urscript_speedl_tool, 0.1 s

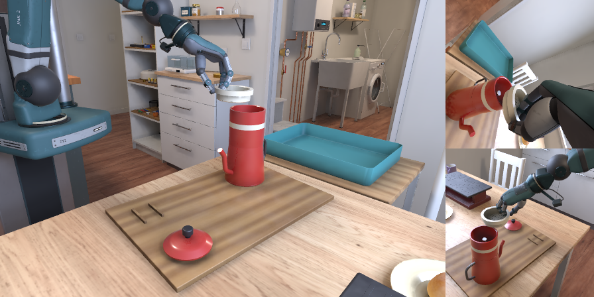R -14 128 784, 19 92 -35, 96 -11 25, 5, tips 15 36 124, 20 55 125, 4 56 125. Camera 1162, 1 35 94, 100 -2 0

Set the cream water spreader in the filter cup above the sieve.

speedl(in_tool([0.055, 0.110, 0.020, -0.06, 0.04, -0.11]), a=5)
rq_move(255)
set_thumb([0.000, 0.000, 0.000])
set_index([0.000, 0.000, 0.000])
set_middle([0.000, 0.000, 0.000])
